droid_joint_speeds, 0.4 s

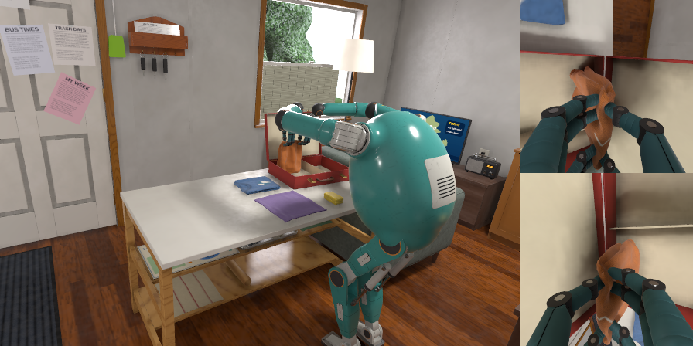R joints 109 49 -77 84 70 -72 -111, 670 -99 196, 46 2 -89, -88 11 -46, 1, tips 0 -8 145, 12 10 146, -12 9 146. L joints 110 34 -73 68 -108 71 52, 690 2 202, 44 -12 -89, 89 -11 45, 3, tips 0 5 144, 12 -16 146, -12 -15 145. Torso joints 406. Base. Camera -721 1227 684, 75 -56 -34, -58 -81 6

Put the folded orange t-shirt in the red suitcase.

[-0.03, 0.01, 0.00, 0.05, 0.00, -0.01, 0.04, 1.00, 0.000, 0.000, 0.000, 0.000, 0.000, 0.000, 0.000, 0.000, 0.000, -0.03, 0.02, -0.01, 0.07, -0.01, 0.02, 0.05, 1.00, 0.000, 0.000, 0.000, 0.000, 0.000, 0.000, 0.000, 0.000, 0.000, 0.000, 0.000, 0.000, 0.000]
